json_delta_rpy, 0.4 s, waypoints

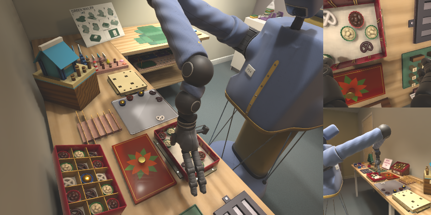R 630 264 66, 1 21 -98, 3 98 21, 152, tips 0 -119 157, 15 119 160, -15 118 161. Base. Camera 855 598 674, -27 -71 -65, -95 31 5

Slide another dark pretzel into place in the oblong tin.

{"arm": {"position": {"x": -25.1, "y": 82.0, "z": -1.0}, "rotation": {"roll": 0.0, "pitch": -0.1, "yaw": 0.0}, "thumb": {"thumb_x": 0.0, "thumb_y": -0.5, "thumb_z": -0.4}, "index": {"index_x": 0.0, "index_y": 0.0, "index_z": 0.6}, "middle": {"middle_x": 0.0, "middle_y": 0.3, "middle_z": -0.2}}, "base": {"forward": 0.1, "left": 0.0, "turn_left": 0.0}}
